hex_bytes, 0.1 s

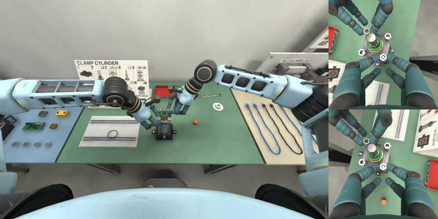R 43 431 307, -45 89 -9, -20 0 98, 11, tips 19 -13 132, 19 14 131, -19 12 131, -19 -13 131. L -42 433 252, 44 89 10, 21 0 -98, 12, tips 19 14 131, 19 -15 131, -19 -13 131, -19 13 131. Base. Head 0 54. Camera 623, 0 81 58, 100 0 0

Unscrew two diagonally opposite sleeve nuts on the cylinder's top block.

800800800800800800FFF80084C7E98007887DC80078F7D98008707CC800800800800800800EF68008027F38007FF7F38008247E88007EB7F7800800800800800
